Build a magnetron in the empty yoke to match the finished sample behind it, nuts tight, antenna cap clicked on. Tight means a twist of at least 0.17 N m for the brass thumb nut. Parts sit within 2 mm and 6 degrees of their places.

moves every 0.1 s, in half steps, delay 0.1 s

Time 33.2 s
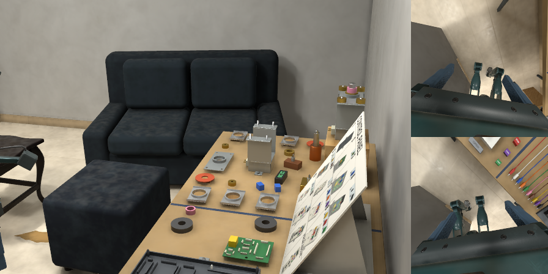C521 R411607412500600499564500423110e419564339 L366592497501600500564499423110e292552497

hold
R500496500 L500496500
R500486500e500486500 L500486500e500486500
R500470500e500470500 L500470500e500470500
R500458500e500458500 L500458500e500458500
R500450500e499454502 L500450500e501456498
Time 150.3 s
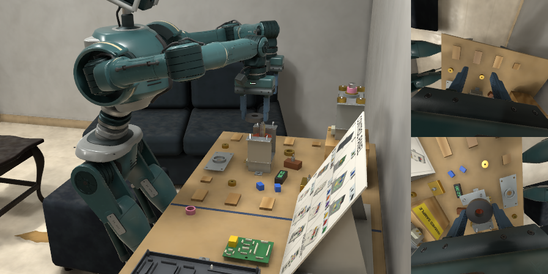C521 R534614589500600500405500531056e488556530 L550613657500600500596500473049e522573725

R519528527
R506530508
R502518501
hold
hold
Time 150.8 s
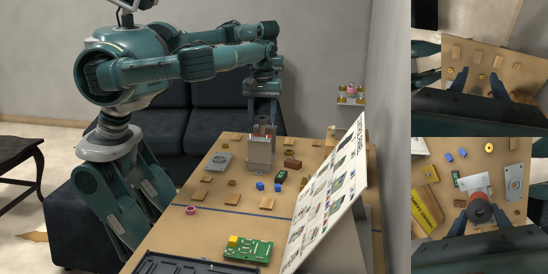C521 R539620596501600500404501527056e493559537 L550613657500600500596500473049e522573725

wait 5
R501500498
R501504498
R501508498
R500510500
R500510500
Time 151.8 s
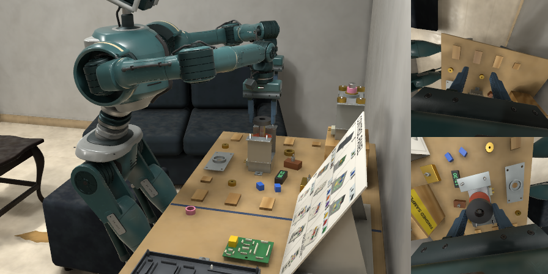C521 R540621596501600500404501527056e493560537 L550613657500600500596500473049e522573725

R500510500
R500512500
R500512500
R500512500
R500510500
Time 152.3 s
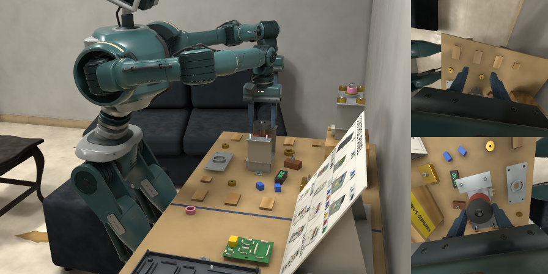C521 R540624596501600500404501527056e494561537 L550613657500600500596500473049e522573725

R500510500
R500510500
R500510500
R500510500
R498510499e501498503
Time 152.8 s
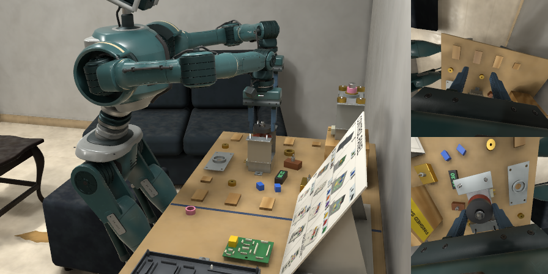C521 R540627596501600500404501527056e494563537 L550613657500600500596500473049e522573725

R500512500
R500510500
R500510500
R500510500
R500512500
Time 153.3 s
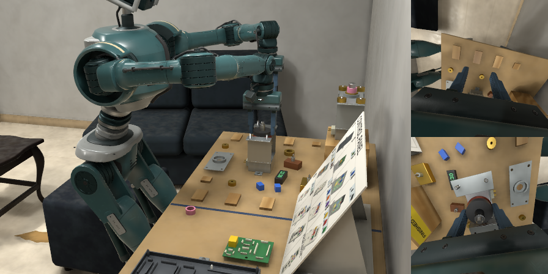C521 R539630596501600500404501527056e494563537 L550613657500600500596500473049e522573725

R500512500
R500508500
R500500500
hold
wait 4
R500500500500500500512
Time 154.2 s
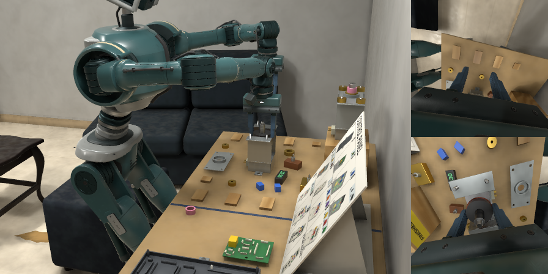C521 R539631596501600500404501527056e494564537 L550613657500600500596500473049e522573725

hold
hold
hold
R499496502
R499478502
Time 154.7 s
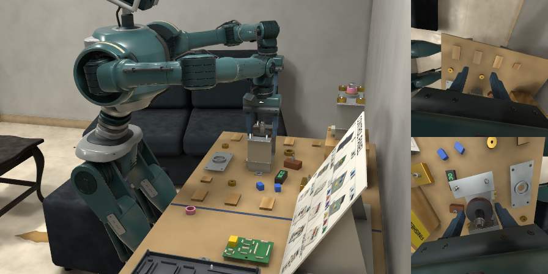C521 R539631596501600500404501527068e494564537 L550613657500600500596500473049e522573725

R500456500
R501438498
R496430501499500502503
R479444506
R456466513500500500511
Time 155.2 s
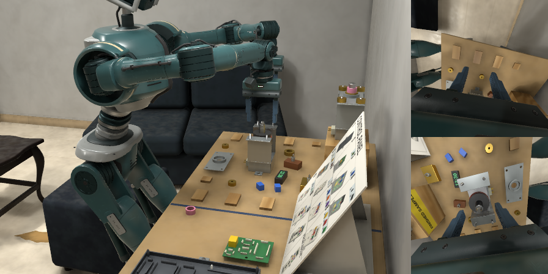C521 R538617597500600500404500527071e493557537 L550613657500600500596500473049e522573725

R424490522
R399506529500500500508
R392524531
R399538529501500503503e496502492
R422558522501500503500e504512501
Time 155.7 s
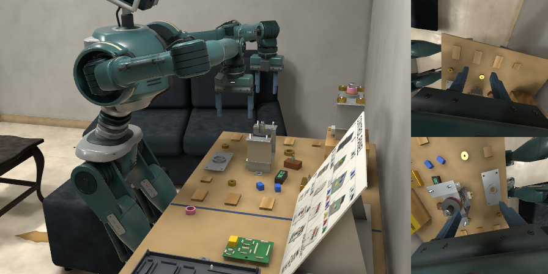C521 R516618603501600499404501527090e490555533 L550613657500600500596500473049e522573725

R447572515
R470576509
R486574506
R495572503
R500568500
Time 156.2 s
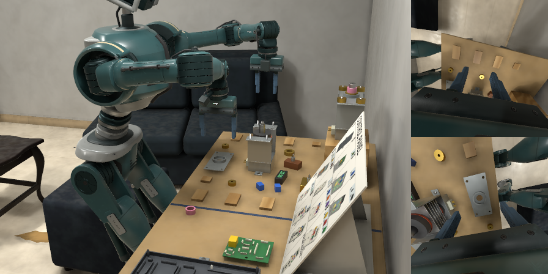C521 R505639606500600500404500527090e493564535 L550613657500600500596500473049e522573725

R501560498
R500548500
R500526500
R500508500
hold
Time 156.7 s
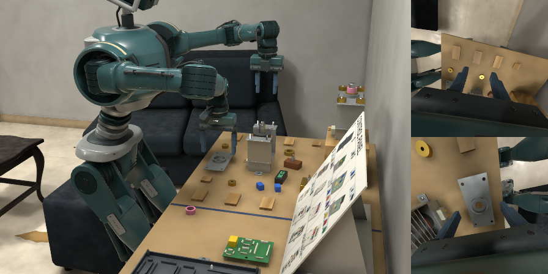C521 R505649606500600500404500527090e494570536 L550613657500600500596500473049e522573725

R500500500
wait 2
R502518501500500500497
R502536501500500500489
R502542501
R502534501
R499520502
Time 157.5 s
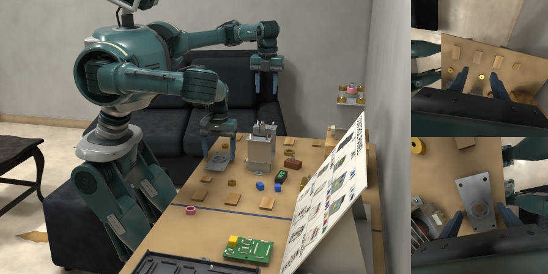C521 R506656606500600500404500527079e495575537 L550613657500600500596500473049e522573725

hold
hold
R500500500500500500460
R500500500500500500460
R500500500500500500460
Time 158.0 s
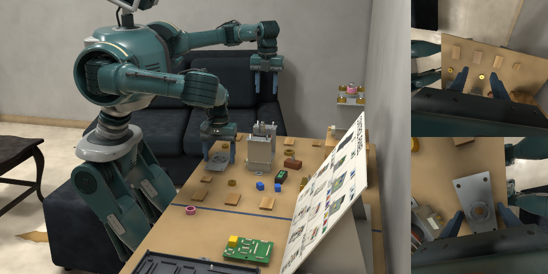C521 R506657606500600500404500527069e495576537 L550613657500600500596500473049e522573725

R500500500500500500460
R500500500500500500490
R500500500500500500490
R500500500500500500490
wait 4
R500482500e500482500 Le501500498
R500458500
R500426500
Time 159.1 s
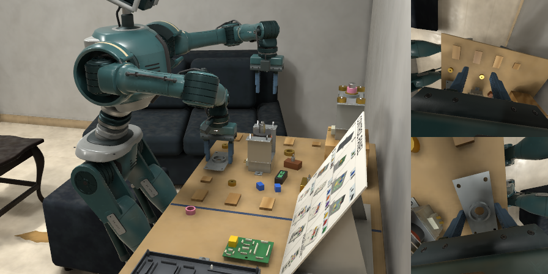C521 R506655606500600500404500527066e495572537 L550613657500600500596500473049e522573725

R501404498
R511388497
R525384493
R547392485
R567404479
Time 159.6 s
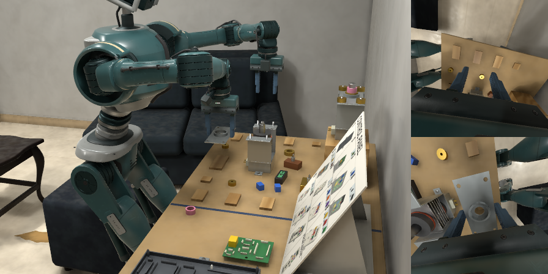C521 R509628605500600500404500527066e491558533 L550613657500600500596500473049e522573725

R583422476
R592438474
R592460474e507486519
R585480476 L498502499500502500500
R563512480 L485510493500508500500
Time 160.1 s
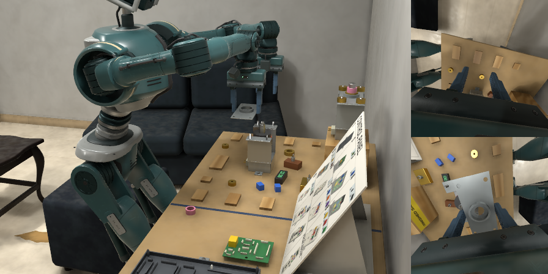C521 R532612598500600500404499527066e491554536 L550613657500600500596500473049e522573725

R540536487 L469522486500518500500
R519544493 L445538474500532500500
R504538499 L427552465500544500500
R500522500 L414562459500552500500
L409566457499554502500
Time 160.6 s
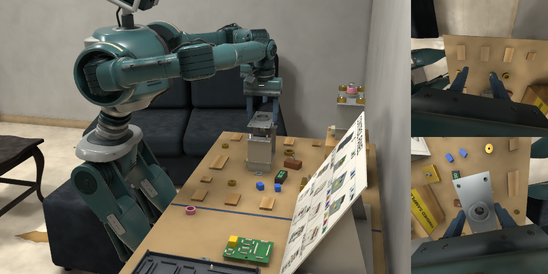C521 R539619596500600500404500527066e493559537 L539621652500600500588500452049e523576724

L412566460499552502500
L419566464497548501500
L430566468497540501500
L443564474500534500500
L464556482500522500500e507522477
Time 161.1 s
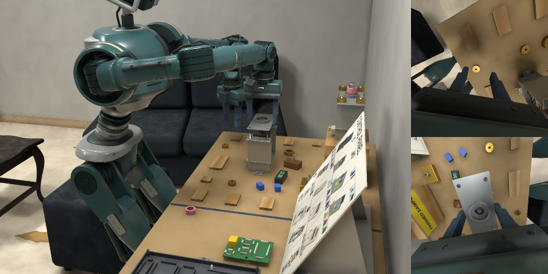C521 R539620596500600500404500527066e493559537 L516641641500600500556500417049e527588714

L482544492499510502500e500518492
L494526498500504500500
hold
hold
hold
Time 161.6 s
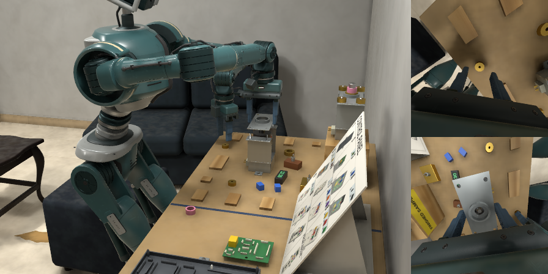C521 R539620596500600500404500527066e493559537 L512649639500600500549500413049e527590713

hold
L500502500
R499500502 L500506500
R499504502 L502510501
R500506500 L502510501
R500508500 L502510501
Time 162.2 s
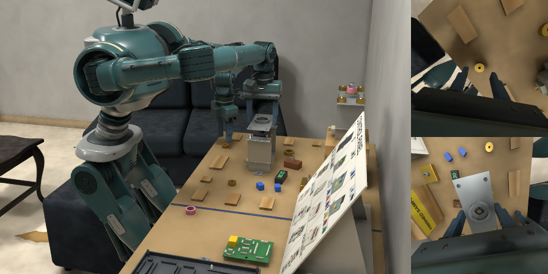C521 R539621596500600500404500527066e493559537 L513650639500600500549500413049e527591713

R500506500 L502510501
R500506500 L502510501
R500506500 L499510502
R500508500 L499510502499500502497
R500508500 L500510500
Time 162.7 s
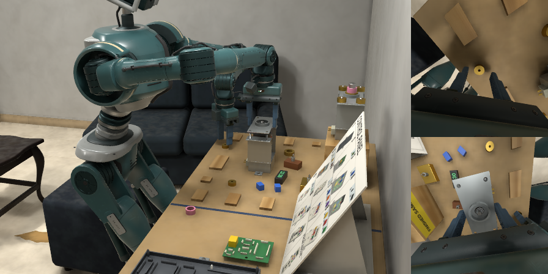C521 R539623596500600500404500527066e494560537 L513653639500600500549500413049e527592713

R500508500 L502510501500500500497
R500506500 L500510500
R500506500 L500510500500500500497
R500508500 L500510500
R500508500 L500510500500500500497
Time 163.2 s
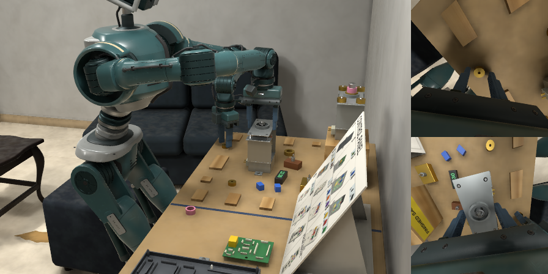C521 R540626596500600500404500527066e494562537 L513656639499600500549500413040e526594713

R500506500 L500510500
R500506500 L500508500500500500463
R500506500
R500506500
R500508500
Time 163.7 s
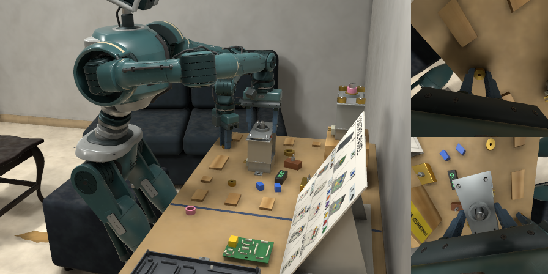C521 R540627596500600500404500527066e494563537 L513657639499600500549501413024e526594713

R499508502
R499508502
hold
R500504500
R500498500
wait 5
R500500500500500500512
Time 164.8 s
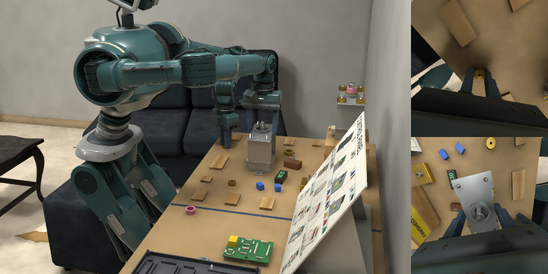C521 R540629596500600500404500527066e494563537 L513657639499600500549500413023e526594713

hold
hold
hold
R498490499 L500494500
R498468499 L500482500
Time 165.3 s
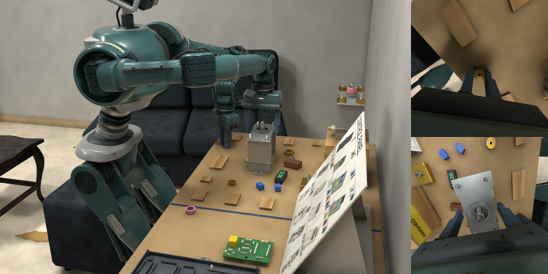C521 R539628596500600500404500527078e494563537 L513657639499600500549500413023e526594713

R500450500 L500470500
R501440498 L503460499500498500500
R488448486500496500494 L506452495500496500500
R471466466500488500500 L506442494500494500500
R450490440500478500487 L511436487502490501500
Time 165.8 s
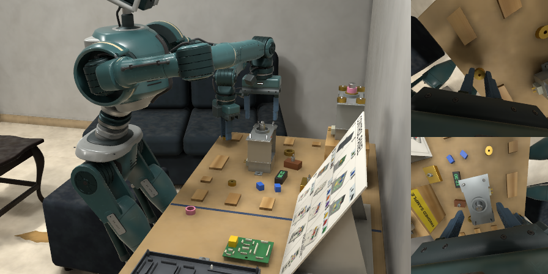C521 R537615593500600500403500523072e491557534 L514645639500600500551500414023e527589713

R431504418500468500500 L519436479502484501500
R426520410499466502490 L526438470500478500500
R426534414497466501500 L531440468500472500500
R440552431497472501497e436522438 L535444463500470500500
R456566446500480500500 L540450458501466498500
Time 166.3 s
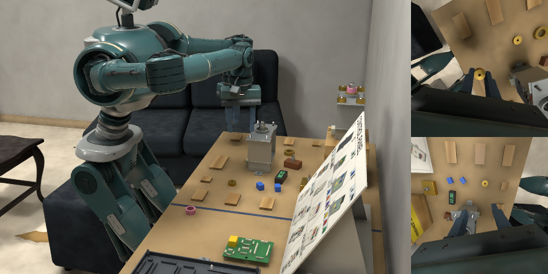C521 R519622572501600500400501495050e473561513 L521629631499600500568501427023e531582705

R473574466500488500500 L543458457501464498500
R485574483499494502500 L543464457500464500500
R494574494499496502500 L541468456500464500500
R499572497 L541472456501464498500
R501566498 L538478459499466497500
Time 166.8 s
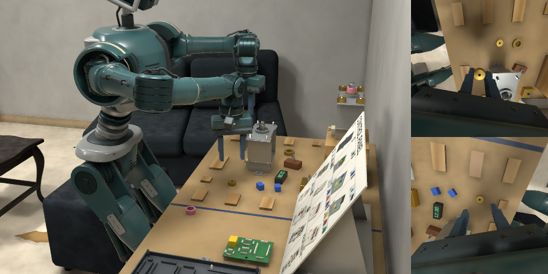C521 R515641567500600500401500488050e470571509 L532619619499600501588501453023e534576693

R500554500 L532488466499472497500
R500536500 L525498472498478499500
R502518501 L519506479500484500500
R500504500 L513512485500488500500
L507518492
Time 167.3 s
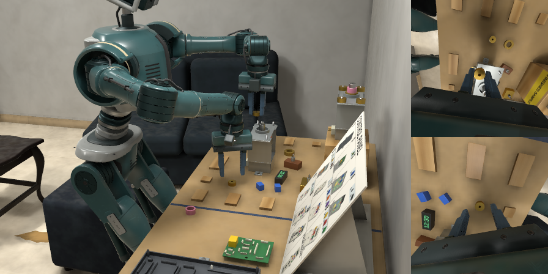C521 R515650567500600500401500488050e471575510 L538618613499600500595501470023e534575688

L503516497500496500500
hold
hold
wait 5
L502502501
hold
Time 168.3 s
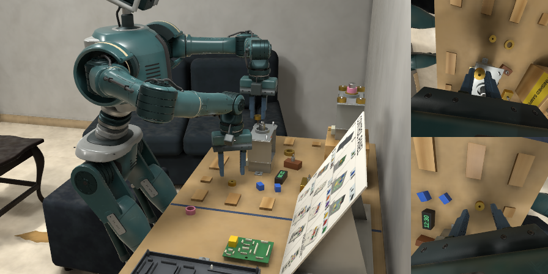C521 R515650567500600500401500488050e471575510 L539621612499600500596501473023e534577687

L500504500
L501508498
L500510500
L500510500
L500510500
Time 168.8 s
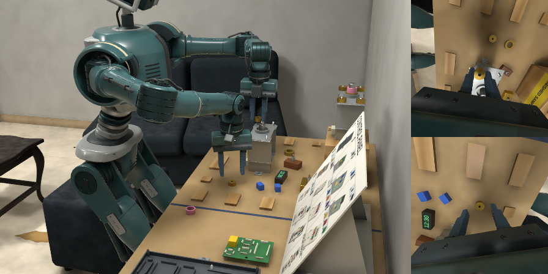C521 R515650567500600500401500488050e471575510 L539623612499600500596501473023e534578687

L500510500
L500510500
L500510500
L500508500
L500500500
hold
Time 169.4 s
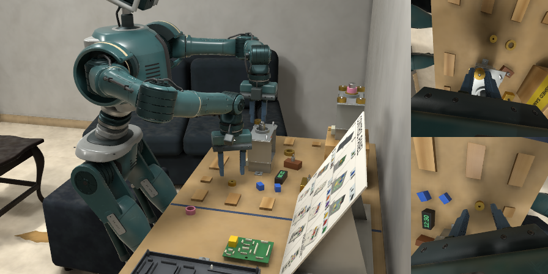C521 R514650567500600500401500488050e471575510 L539625612499600500596501473023e534579687

hold
hold
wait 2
R499518502500500500497 L500500500500550500500
R499536504 L500500500500598500500
R499542504500500500491 L500500500500618500500
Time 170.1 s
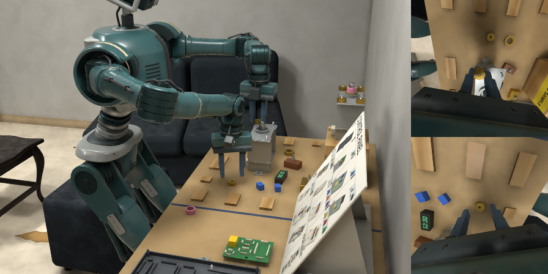C521 R514653568500600500401500488047e471577510 L539625612499600500581501441023e534578687

R499536502500500500460 L500500500500618500500
R499522502500500500462 L500500500499618502500
R500508500 L501500498499620502500
L501500498499620502500
L501500498499620502500
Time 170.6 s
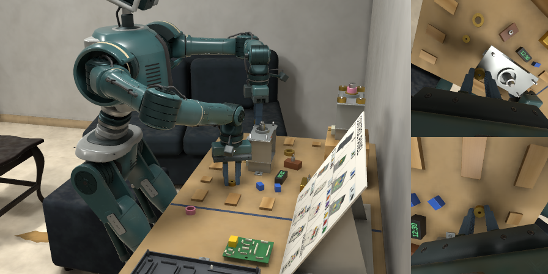C521 R514658568500600500401500488022e472579511 L539625612500600500486500401023e534578687

L501500498499620502500
L501500498499620502500
L501500498499620502500
L501500498499604502510
L501500498500522500500
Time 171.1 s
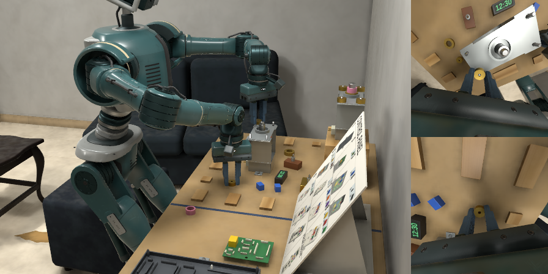C521 R514658568500600500401500488022e472579511 L539625612500600501410501457024e534577687

L500500500500432500500
L500500500500388500500
L500500500498380499500
L500500500499378497500
L500500500501376498500
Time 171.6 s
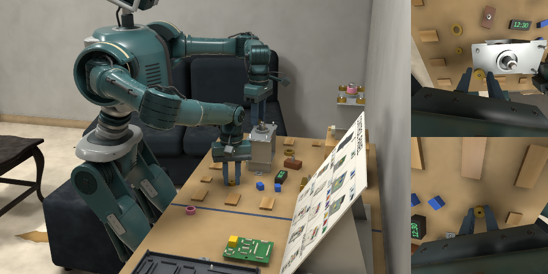C521 R514658568500600500401500488022e472579511 L539625612500600500468500405033e534578687

L500500500500378500500
L500502500500378500500
L500502500500378500500
L500500500501380498500
L500498500501378498500
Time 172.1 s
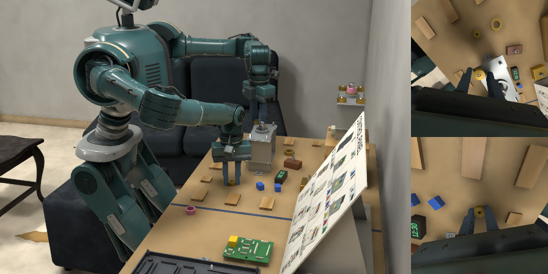C521 R514658568500600500401500488022e472579511 L539625612500600500572500430033e534579687

L500500500501378498500
L500500500500378500500
L501500498498380499500
L500500500501378498500
L500500500501378498500
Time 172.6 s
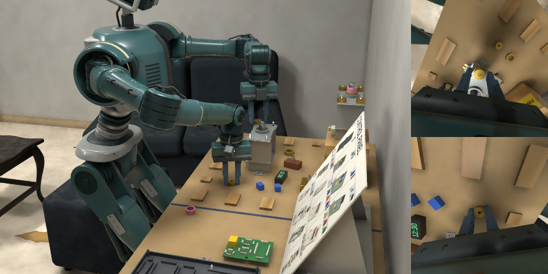C521 R514658568500600500401500488022e472579511 L539625612500600499597500523033e534580687

L500500500501378498500e500498500
L500500500500378500500
L500500500500380500500
L500502500501378498500
L500500500501378498500
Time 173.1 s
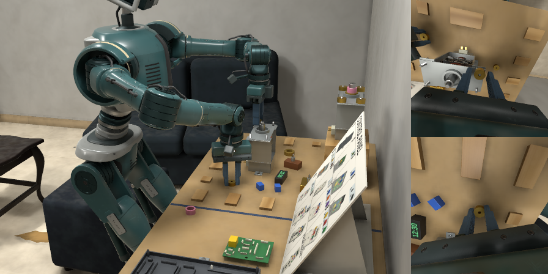C521 R514658568500600500401500488022e472579511 L539625612500600500522500598033e534580687

L500500500501378498500
L502500501501378498500
L501500498500378500500
L500500500500378500500
L500500500501394498478e501496498
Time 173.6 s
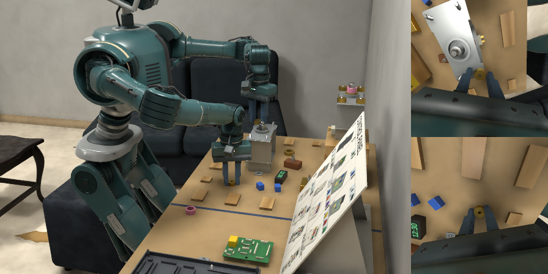C521 R514658568500600500401500488022e472579511 L539625612500600500415500552033e534582686

L500500500500478500500
L500500500499568502500
L503500499499614502500
L501500498500622500500
L503500499500622500500
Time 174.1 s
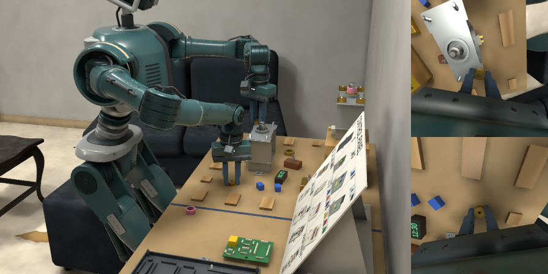C521 R514658568500600500401500488022e472579511 L539625612500600500448500586023e534581686

L503500499499622502500
L503500499499622502500
L501500498500622500500
L501500498500624500500
L501500498499622502500
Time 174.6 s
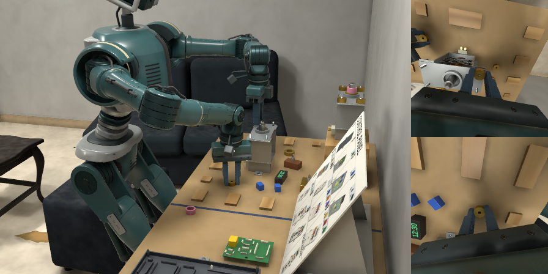C521 R514658568500600500401500488022e472579511 L539625612500600500545500589023e534580687

L501500498499622502500
L501500498499622502500
L501500498499624502500
L501500498499622502500
L501500498499622504500
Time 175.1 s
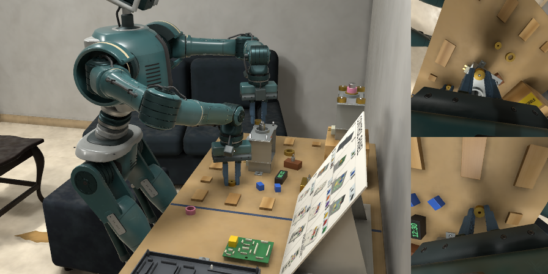C521 R514658568500600500401500488022e472579511 L539625612501600500600499498023e534579687

L501500498499622504500
L501500498499622502500
L501500498499624502500
L501500498501622503500
L501500498501622503500
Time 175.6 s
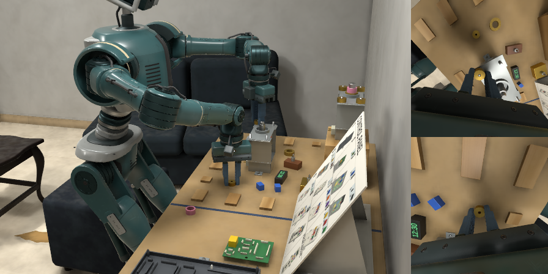C521 R514658568500600500401500488022e472579511 L539625612500600500531500405023e534578687

L501500498500622500500
L500500500500622500500
L500500500500622500500
L500500500501622503500
L500500500501622503500
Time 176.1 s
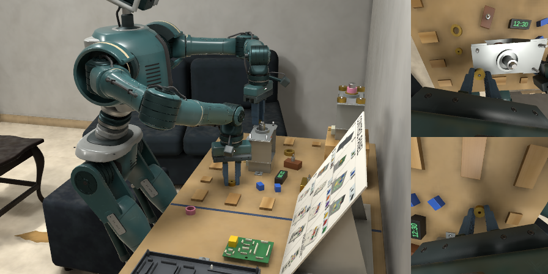C521 R514658568500600500401500488022e472579511 L539625612500600500429500430023e534578687

L500500500500614500500
L500500500500572500500
L500500500500528500500
hold
hold
